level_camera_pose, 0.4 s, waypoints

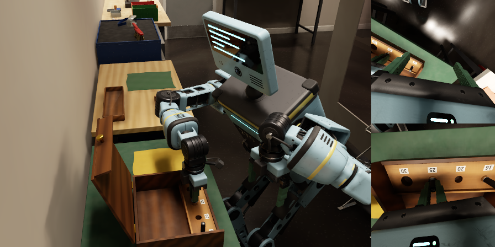R 28 809 869, 0 100 0, 35 0 -94, 13. L 231 660 736, 0 100 0, 50 0 -86, 110. Base. Camera 871, 0 51 86, 100 0 0
R507702467500600500535500406013 L558665434500600500550500414110 B500500500

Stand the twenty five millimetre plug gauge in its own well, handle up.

R507703467500600500535500406028
